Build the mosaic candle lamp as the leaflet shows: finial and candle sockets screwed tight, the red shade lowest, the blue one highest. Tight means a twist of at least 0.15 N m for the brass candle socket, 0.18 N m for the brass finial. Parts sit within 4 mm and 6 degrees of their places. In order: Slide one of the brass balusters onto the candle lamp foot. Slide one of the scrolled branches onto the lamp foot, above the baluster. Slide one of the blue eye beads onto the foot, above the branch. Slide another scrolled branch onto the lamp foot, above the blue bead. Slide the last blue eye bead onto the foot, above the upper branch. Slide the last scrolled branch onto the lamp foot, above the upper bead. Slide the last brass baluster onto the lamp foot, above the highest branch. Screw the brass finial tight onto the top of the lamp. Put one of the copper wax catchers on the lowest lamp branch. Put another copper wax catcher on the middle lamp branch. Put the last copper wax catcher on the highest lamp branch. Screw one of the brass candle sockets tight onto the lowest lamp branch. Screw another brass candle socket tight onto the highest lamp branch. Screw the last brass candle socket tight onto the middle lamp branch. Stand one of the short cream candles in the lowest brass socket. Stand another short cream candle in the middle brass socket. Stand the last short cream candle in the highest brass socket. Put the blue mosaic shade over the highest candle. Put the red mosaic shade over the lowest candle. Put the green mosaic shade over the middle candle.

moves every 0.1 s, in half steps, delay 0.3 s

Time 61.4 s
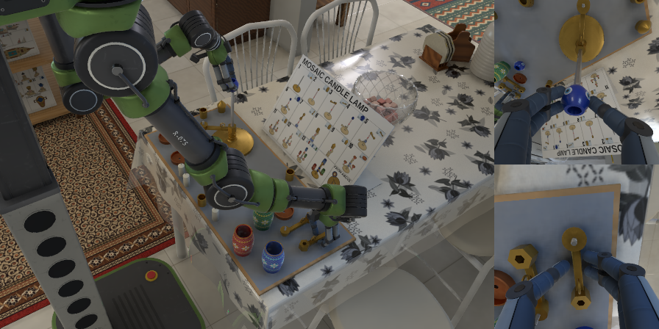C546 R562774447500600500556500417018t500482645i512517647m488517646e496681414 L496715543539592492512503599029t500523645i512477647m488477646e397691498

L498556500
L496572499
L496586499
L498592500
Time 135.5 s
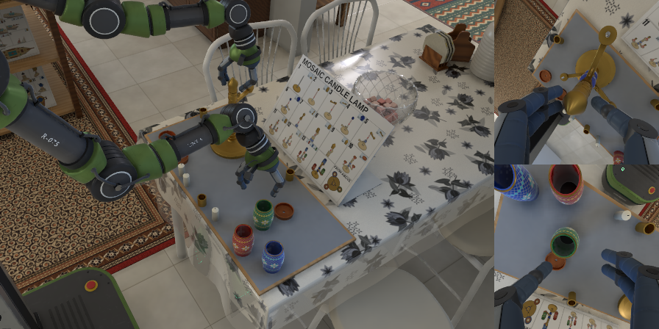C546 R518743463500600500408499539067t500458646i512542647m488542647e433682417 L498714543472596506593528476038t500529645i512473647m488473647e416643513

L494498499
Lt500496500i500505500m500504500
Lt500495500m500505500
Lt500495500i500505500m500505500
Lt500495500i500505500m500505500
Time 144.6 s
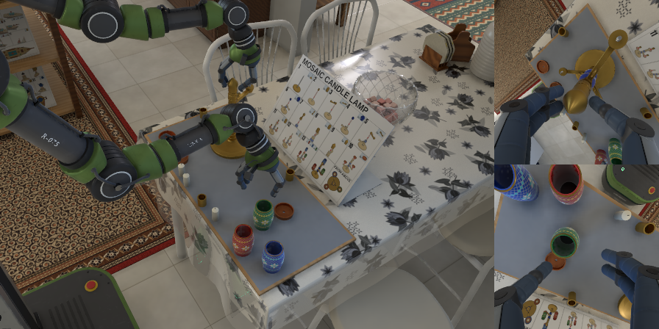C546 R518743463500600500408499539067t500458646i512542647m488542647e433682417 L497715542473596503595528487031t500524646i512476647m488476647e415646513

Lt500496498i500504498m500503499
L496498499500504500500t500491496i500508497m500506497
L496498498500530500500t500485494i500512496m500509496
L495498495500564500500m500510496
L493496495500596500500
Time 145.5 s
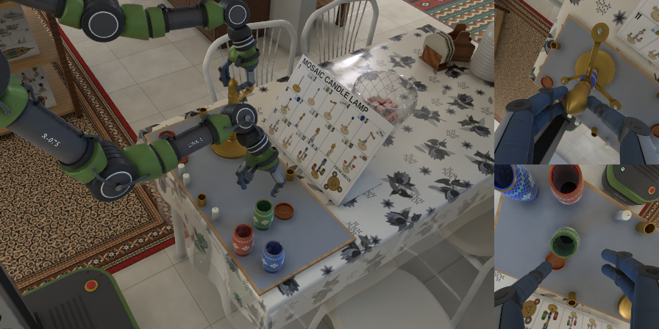C546 R518743463499600500408499539067t500458646i512542647m488542647e433682417 L497715542476596515582528450023t500520645i512480647m488481646e415645513

L490496497498634500500
L490496499498634500500
L490496499498632500500
L490494501500632502500
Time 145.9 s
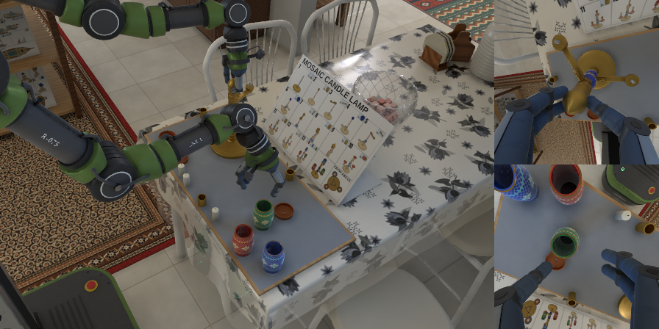C546 R518743463500600500408499539067t500458646i512542647m488542647e433682417 L497715542494596527520528406023t500520645i512480647m488481646e416644513

L490496503500634502500
L492496503500634502500
L492494503500634500500
L494494503500632500500
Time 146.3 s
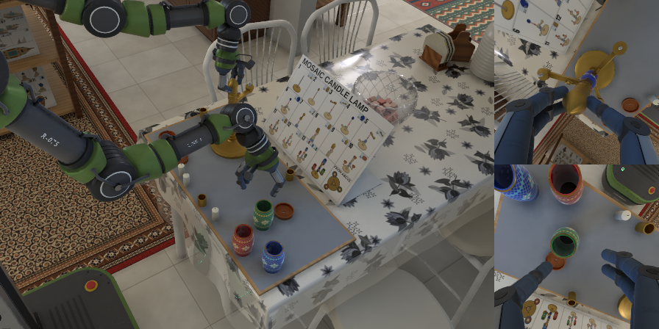C546 R518743463500600500408499539067t500458646i512542647m488542647e433682417 L496715542516596523445528421023t500520645i512480647m488481646e416642513

L494496503502634500500
L496494503502634500500
L498494504502634500500
L498496504502634500500
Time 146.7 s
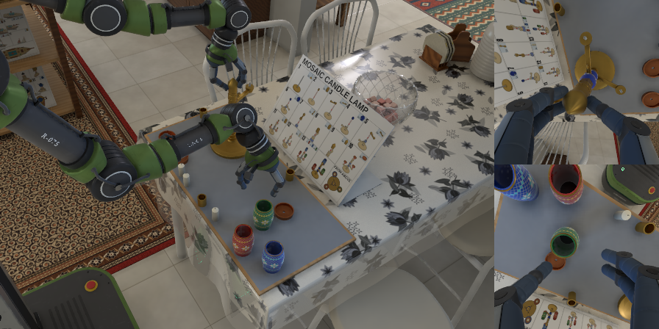C546 R518743463500600500408499539067t500458646i512542647m488542647e433682417 L496715543528596503405528486023t500520645i512481647m488481646e417641513

L500494502502634498500
L500494502502634498500
L500496500502634498500
L502496500502634498500
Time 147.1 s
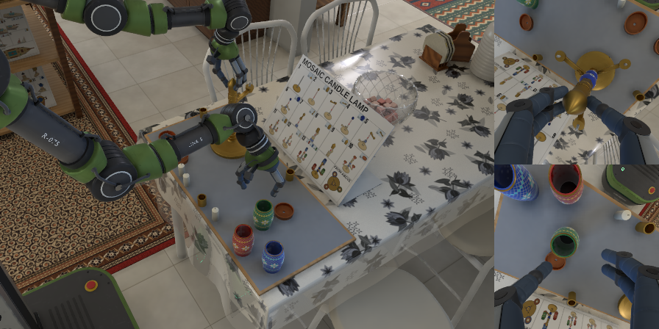C546 R518743463500600500408499539067t500458646i512542647m488542647e433682417 L496715543521596481425528560023t500520645i512481647m488481646e417641513

L502494498500634498500
L502494496501634496500
L501496496501634496500
L501496496501634496500
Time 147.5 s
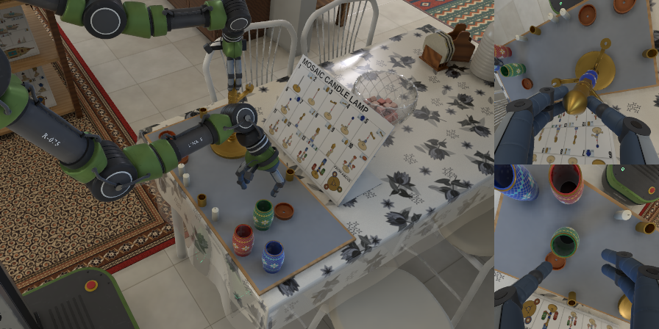C546 R518743463499600500408499539067t500458646i512542647m488542647e433682417 L497715543501596471492529596023t500520645i512481647m488481646e417643513

L501496494501626496500
L499494496501588496500
L498494498
L496494499500514498500
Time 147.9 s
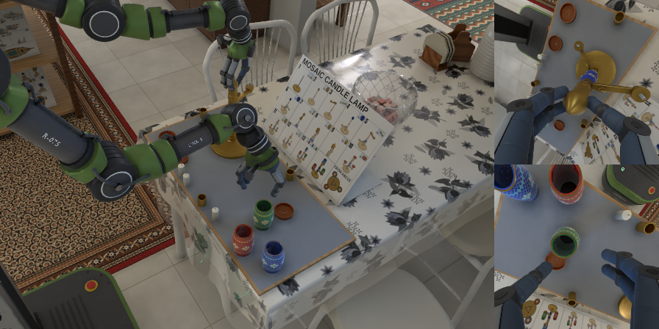C546 R518743463499600500408499539067t500458646i512542647m488542647e432682417 L497715543480596479565529571023t500521645i512481647m488481646e416645512

hold
hold
hold
L496494499t500490497i500507497m500507498
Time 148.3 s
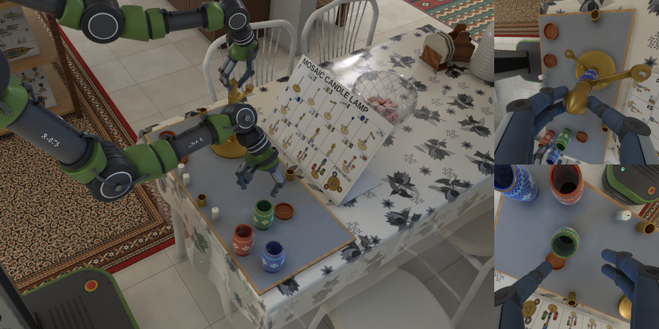C546 R518743463499600500408499539067t500458646i512542647m488542647e432682417 L497715543476596486582528549023t500521645i512481647m488481646e415646512

L496494499498496500500t500497499i500503499m500502499
L496494499498470500500t500501500i500499500m500499500
L494496501500436500500t500502500i500498500m500498500
L492496501500404500500t500503500i500497500m500497500
L490496501502382500500t500504500i500496500m500496500
L490498501502372500500t500505500i500494500m500495500
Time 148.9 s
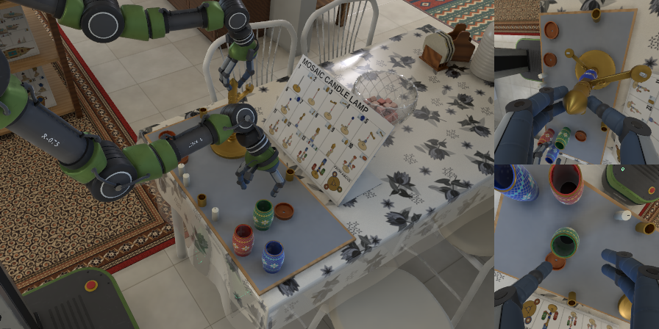C546 R518743463500600500408499539067t500458646i512542647m488542647e433682417 L497715543477596484580528553025t500522645i512480647m488480646e415645512

L490498501502368500500
L490498501502366500500t500502500i500497500
L490498499500366502500
L490498497500366502500
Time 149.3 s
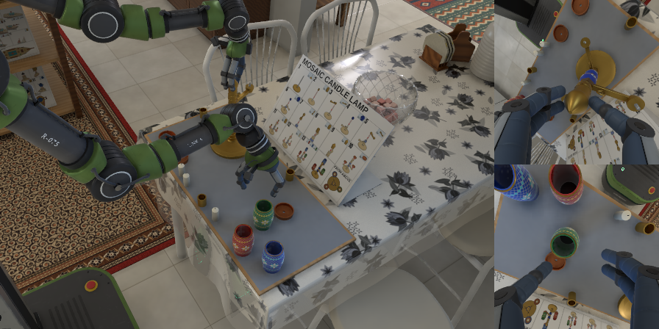C546 R518743463500600500408499539067t500458646i512542647m488542647e433682417 L497715543491596473531528591033t500526645i512476647m488476647e415645512

L490498497500368502500
L491498495502368502500
L491496495502368502500
L491496495500368502500
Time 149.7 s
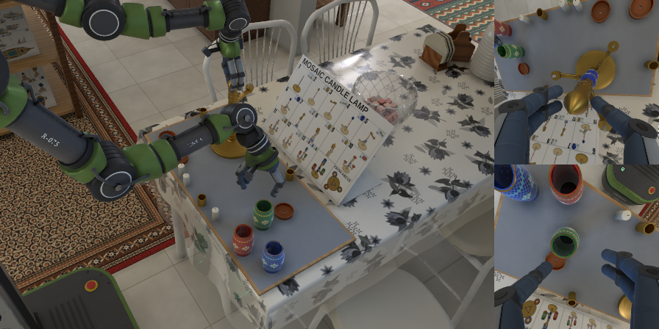C546 R518743463500600500408499539067t500458646i512542647m488542647e433682417 L497715543513596475454528584038t500528645i512473647m488473647e416643512

L493496495500366500500
L493498493500366500500
L495498493500366500500
L495498493500368502500
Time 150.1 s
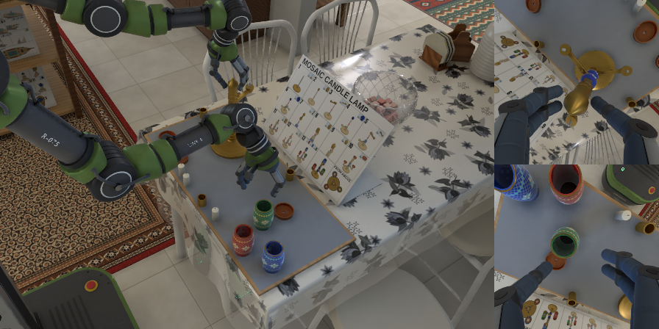C546 R518743463500600500408499539067t500458646i512542647m488542647e433682417 L496715542527596493407528524038t500528645i512473647m488473647e417641513

L497496496500368502500
L499496496500366500500
L499496496500366500500
L499498496498366498500
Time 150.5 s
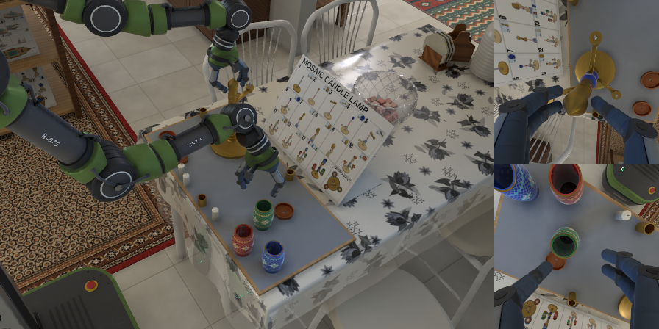C546 R518743463500600500408499539067t500458646i512542647m488542647e433682417 L497715542523596515419528449038t500528645i512473647m488473647e417641513

L500498498498368498500
L500498500500368500500
L500496500500368500500
L500498500500366500500
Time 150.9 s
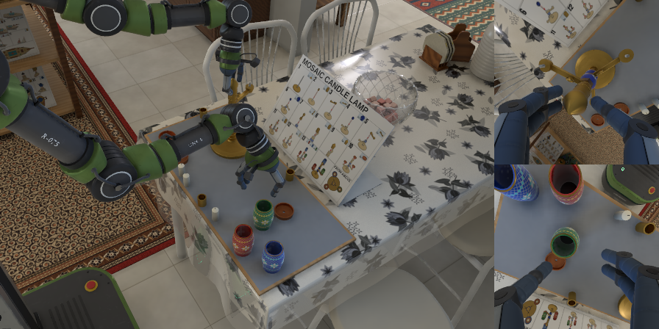C546 R518743463500600500408499539067t500458646i512542647m488542647e433682417 L497715542504596528482528406038t500528645i512473647m488473647e417642513

L500498500500366498500
L500498502500366498500
L500498502500376498500
L498498502500414498500
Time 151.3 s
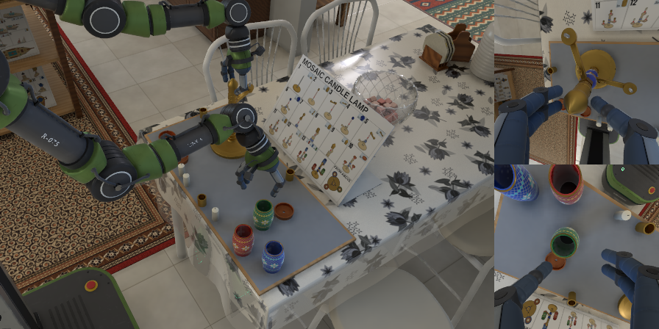C546 R518743463500600500408499539067t500458646i512542647m488542647e433682417 L497715542482596522557528423038t500528645i512473647m488473647e416643513

L498498500500456498500
hold
hold
hold
